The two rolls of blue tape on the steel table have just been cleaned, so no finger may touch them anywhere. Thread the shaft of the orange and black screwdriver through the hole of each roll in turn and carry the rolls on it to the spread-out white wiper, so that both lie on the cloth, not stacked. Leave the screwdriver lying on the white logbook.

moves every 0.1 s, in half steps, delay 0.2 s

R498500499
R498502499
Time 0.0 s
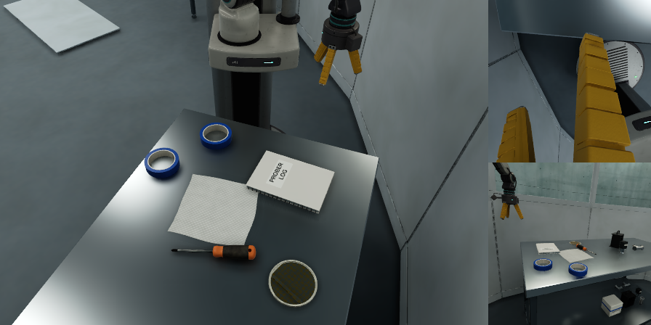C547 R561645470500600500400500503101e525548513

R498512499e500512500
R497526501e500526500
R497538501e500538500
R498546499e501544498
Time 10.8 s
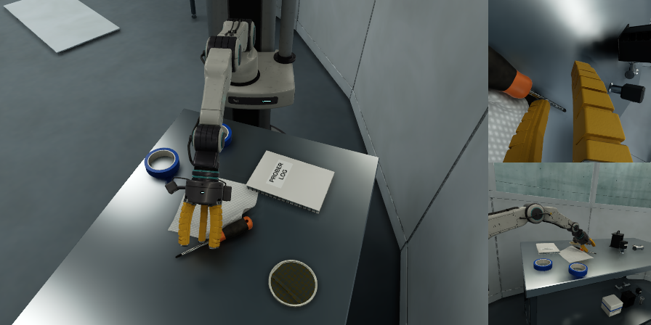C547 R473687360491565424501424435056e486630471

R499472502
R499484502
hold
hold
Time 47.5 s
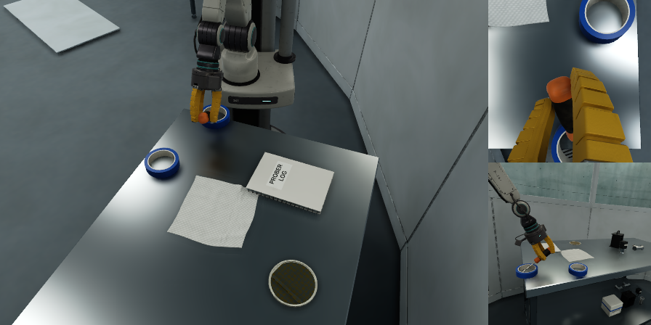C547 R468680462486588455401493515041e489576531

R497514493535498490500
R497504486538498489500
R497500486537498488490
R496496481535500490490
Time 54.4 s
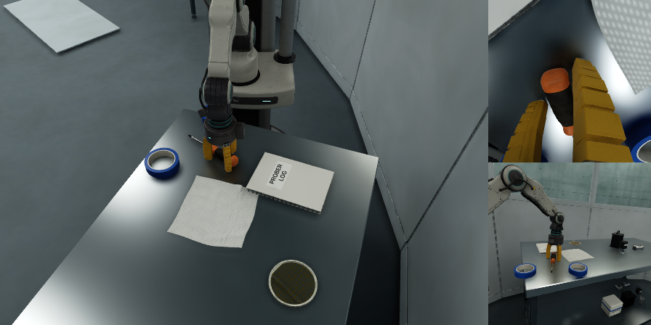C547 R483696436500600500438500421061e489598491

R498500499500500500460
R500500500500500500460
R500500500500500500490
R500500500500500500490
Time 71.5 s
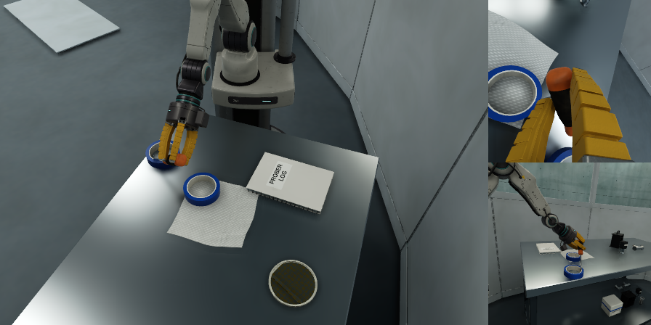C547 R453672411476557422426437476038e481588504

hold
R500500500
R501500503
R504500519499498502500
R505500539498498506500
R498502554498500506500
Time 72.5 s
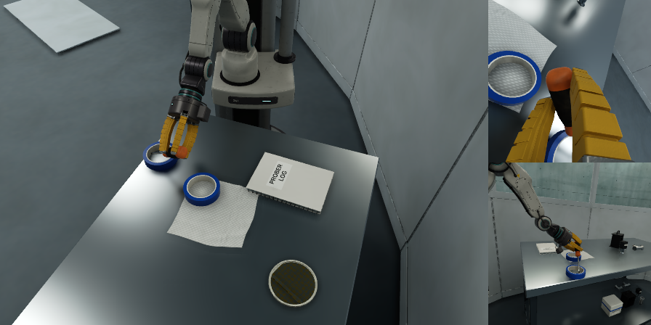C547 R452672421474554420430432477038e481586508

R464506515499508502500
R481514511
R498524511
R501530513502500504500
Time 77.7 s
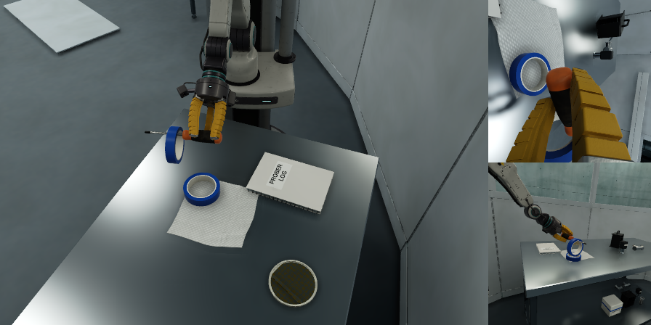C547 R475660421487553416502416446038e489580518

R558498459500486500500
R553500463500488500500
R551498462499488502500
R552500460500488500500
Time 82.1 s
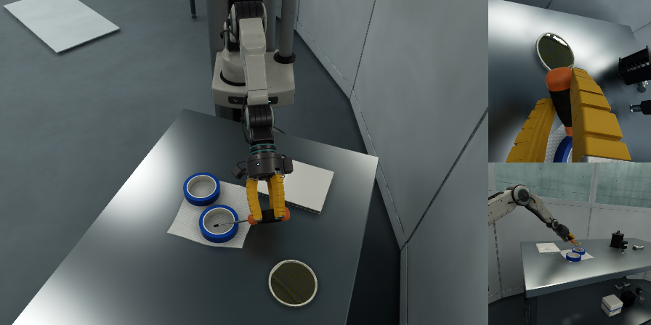C547 R515677372509551414461423450038e502611480

R531476525523490508500
R542498537530486513500
R548516543536484514500
R548524551538482515500
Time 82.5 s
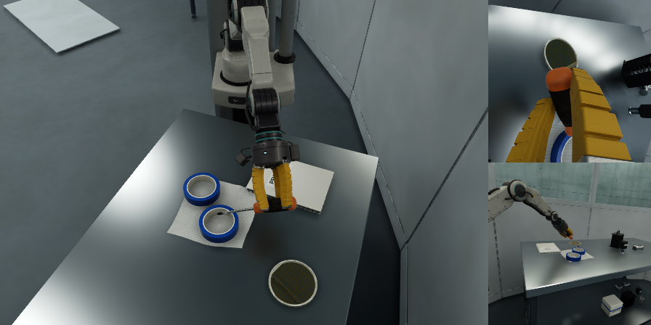C547 R519670375511561421467427439038e503607483

R546526554536482514500
R540524555535482513500
R539524554533482515500
R536522555532482514500
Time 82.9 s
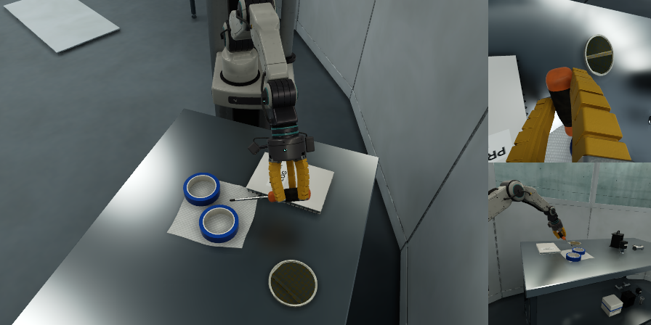C547 R529675386512580442484444419038e508607484

R534520558533482512500
R530520560533482512500
R529520565535480513500
R529524569536480514500
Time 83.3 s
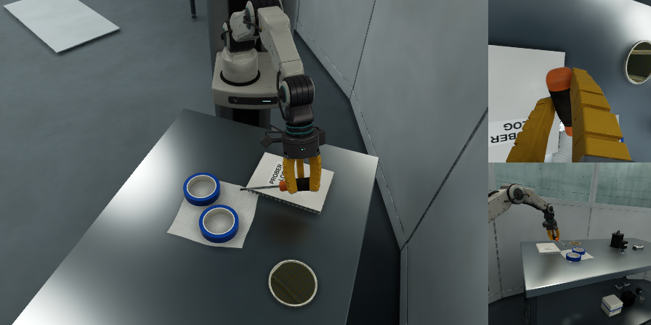C547 R537680398510593464500464407038e513610483

R528524571538478515500
R523530563535480513500
R517534551527486510500
R507534529516492505500
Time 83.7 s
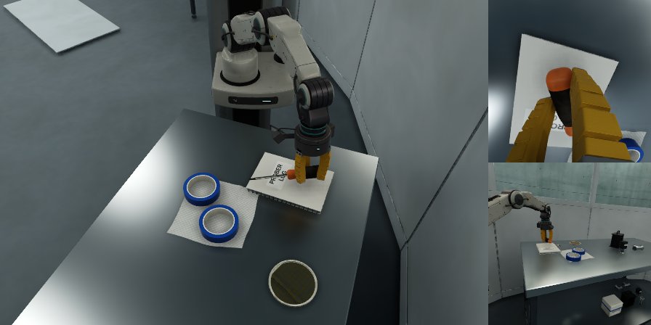C547 R543685412503600491518490402038e518615481

R502526511
R499514502
hold
hold
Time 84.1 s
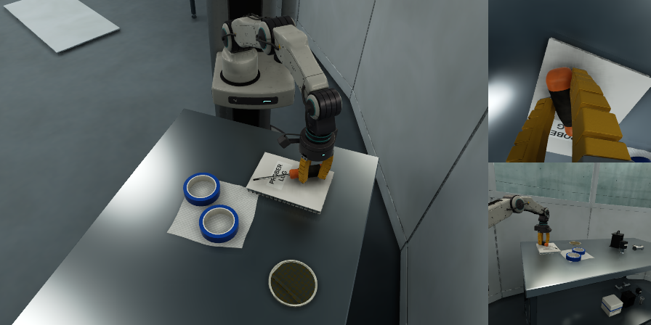C547 R545692417500600500523501403038e522621479

R497500501500500500538
hold
hold
hold
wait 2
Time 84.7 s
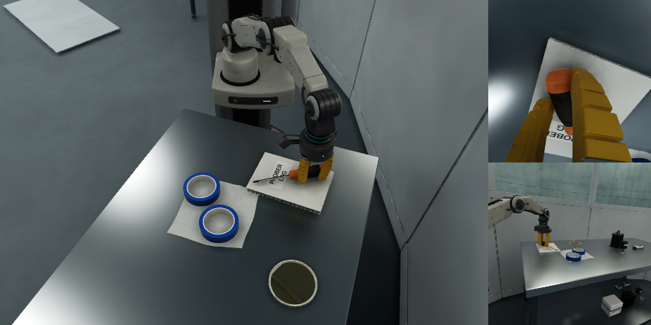C547 R545692417500600500523500403045e522621479

hold
hold
R497496501
R497482501
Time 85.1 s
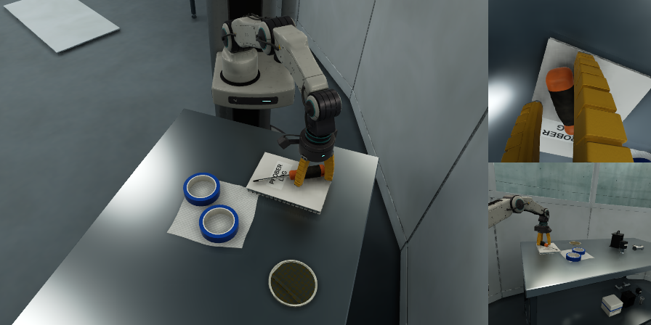C547 R545692417500600500523500403074e522621479

R499464502
R498440503
R496424509
R492418516
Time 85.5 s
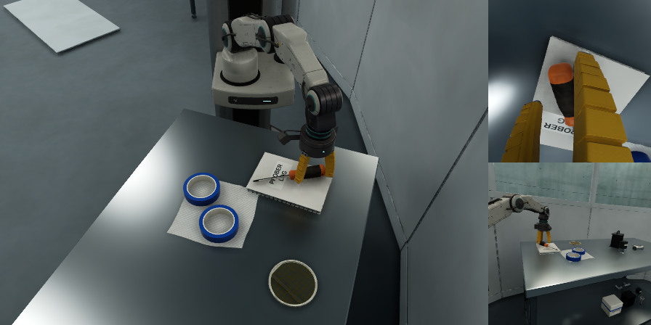C547 R545687417500600500523500403074e521620479

R490424522
R490442520
R494462513
R497480505
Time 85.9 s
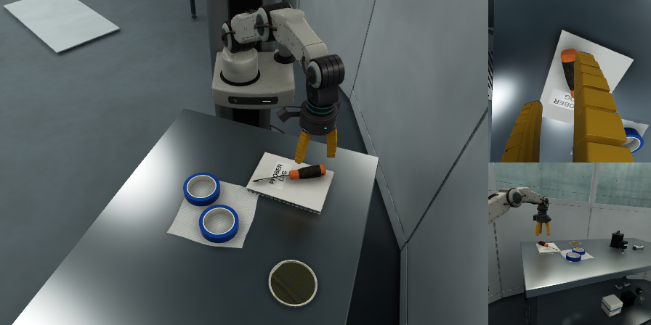C547 R544671421500600500523500403074e520614482

hold
hold
hold
hold
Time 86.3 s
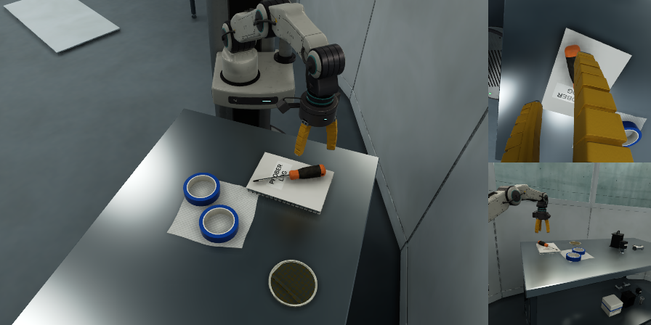C547 R543667422500600500523500403074e520612484

hold
hold
hold
hold
hold
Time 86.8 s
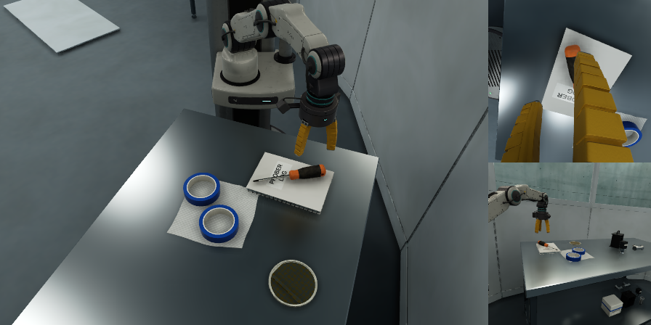C547 R543667422500600500523500403074e520612484

hold
hold
hold
hold
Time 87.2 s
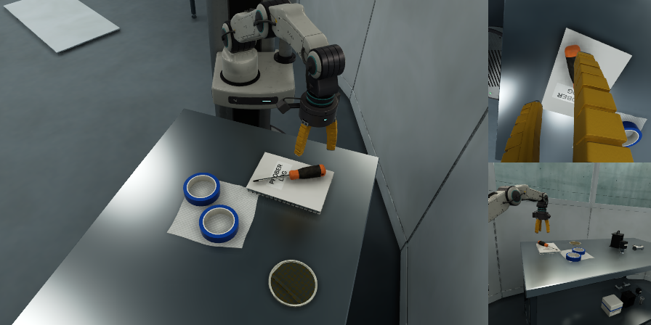C547 R543667422500600500523500403074e520612484

hold
hold
hold
hold
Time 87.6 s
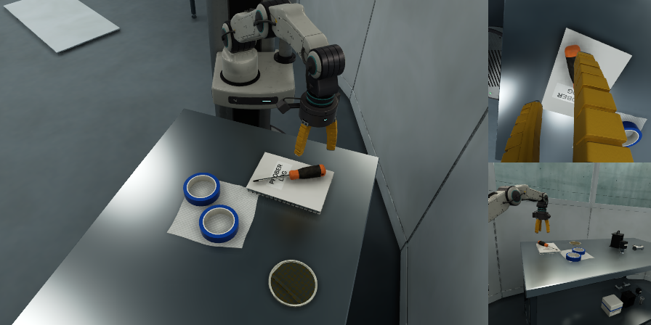C547 R543667422500600500523500403074e520612484

done
